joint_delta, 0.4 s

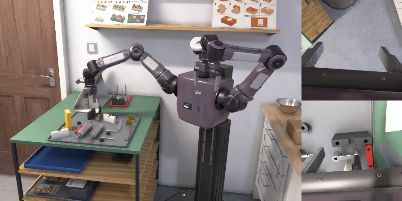R joints -19 131 -22 73 -56 50 -36, 382 -656 104, 0 0 -100, -83 -56 0, 110. L joints 8 146 29 112 82 115 -62, 259 164 384, 0 0 -100, 0 100 0, 110. Torso joints 632. Base. Camera 1413 961 779, -66 -67 -33, -72 70 2

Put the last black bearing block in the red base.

R479470514511519461519500 B500500500
